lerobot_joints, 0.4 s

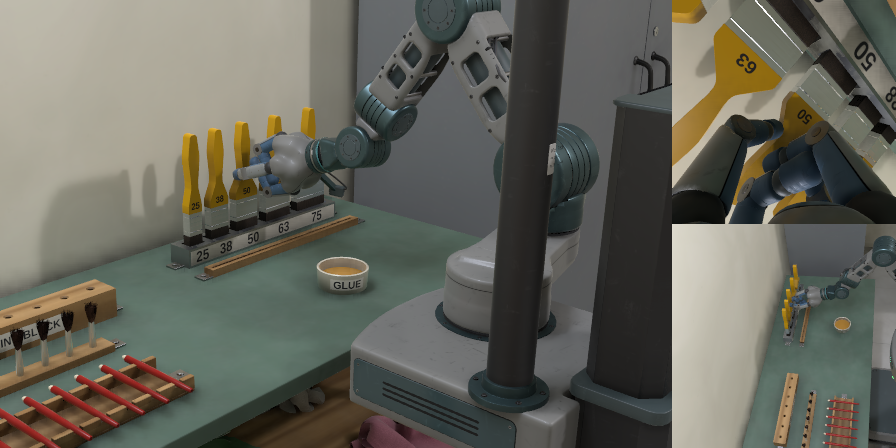R joints 79 -76 32 120 -10 -42 -97, 672 -143 139, 94 9 -33, -8 100 4, 12, tips 0 -14 159, -15 0 128, 0 17 161, 23 0 97. Torso joints 568. Base. Camera -535 1012 615, 62 -72 -33, -75 -66 2
{"j1.pos": 78.5, "j2.pos": -75.9, "j3.pos": 32.0, "j4.pos": 120.3, "j5.pos": -10.0, "j6.pos": -42.1, "j7.pos": -96.9, "grip.pos": 7, "thumb_x.pos": 0.0, "thumb_y.pos": -14.1, "thumb_z.pos": 158.9, "index_x.pos": -15.1, "index_y.pos": 0.0, "index_z.pos": 128.3, "middle_x.pos": 0.0, "middle_y.pos": 16.8, "middle_z.pos": 160.7, "ring_x.pos": 22.9, "ring_y.pos": 0.0, "ring_z.pos": 96.6, "t1.pos": 567.6, "forward.pos": 0.0, "left.pos": 0.0, "turn_left.pos": 0.0}

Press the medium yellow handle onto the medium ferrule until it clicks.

{"j1.pos": 78.3, "j2.pos": -75.8, "j3.pos": 31.9, "j4.pos": 120.3, "j5.pos": -9.8, "j6.pos": -41.3, "j7.pos": -96.7, "grip.pos": 0, "thumb_x.pos": 0.0, "thumb_y.pos": -9.6, "thumb_z.pos": 153.0, "index_x.pos": -18.4, "index_y.pos": 0.0, "index_z.pos": 125.0, "middle_x.pos": 0.0, "middle_y.pos": 5.8, "middle_z.pos": 156.1, "ring_x.pos": 23.6, "ring_y.pos": 0.0, "ring_z.pos": 98.5, "t1.pos": 567.7, "forward.pos": 0.1, "left.pos": 0.0, "turn_left.pos": 0.0}
